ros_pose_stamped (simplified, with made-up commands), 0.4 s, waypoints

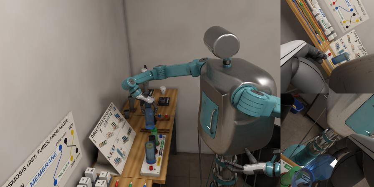R 404 -235 279, 0 0 -100, -90 43 0, 51, tips 16 14 124, 24 80 125, 6 80 125. L 63 203 218, 24 -97 3, -91 -22 34, 96, tips 15 12 123, 21 -106 124, 4 -106 125. Base. Camera 588 1044 1017, -10 -90 -42, -98 15 -9
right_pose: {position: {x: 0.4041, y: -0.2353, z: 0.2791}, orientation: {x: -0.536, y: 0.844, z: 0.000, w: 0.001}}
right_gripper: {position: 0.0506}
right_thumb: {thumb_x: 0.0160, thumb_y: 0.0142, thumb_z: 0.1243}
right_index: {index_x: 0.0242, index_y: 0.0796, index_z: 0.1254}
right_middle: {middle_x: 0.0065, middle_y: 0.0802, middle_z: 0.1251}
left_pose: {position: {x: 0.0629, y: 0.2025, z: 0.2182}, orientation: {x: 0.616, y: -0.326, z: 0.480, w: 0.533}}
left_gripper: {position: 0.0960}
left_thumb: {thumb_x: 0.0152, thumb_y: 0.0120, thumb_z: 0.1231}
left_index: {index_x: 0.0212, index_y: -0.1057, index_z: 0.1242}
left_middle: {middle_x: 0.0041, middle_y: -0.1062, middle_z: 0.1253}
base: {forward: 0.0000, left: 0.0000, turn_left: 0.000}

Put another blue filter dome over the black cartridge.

right_pose: {position: {x: 0.4068, y: -0.1678, z: 0.2615}, orientation: {x: -0.706, y: 0.708, z: 0.002, w: 0.000}}
right_gripper: {position: 0.0362}
right_thumb: {thumb_x: 0.0182, thumb_y: 0.0411, thumb_z: 0.1184}
right_index: {index_x: 0.0226, index_y: 0.0647, index_z: 0.1232}
right_middle: {middle_x: 0.0061, middle_y: 0.0673, middle_z: 0.1220}
left_pose: {position: {x: 0.0628, y: 0.2026, z: 0.2180}, orientation: {x: 0.615, y: -0.326, z: 0.480, w: 0.533}}
left_thumb: {thumb_x: 0.0151, thumb_y: 0.0119, thumb_z: 0.1231}
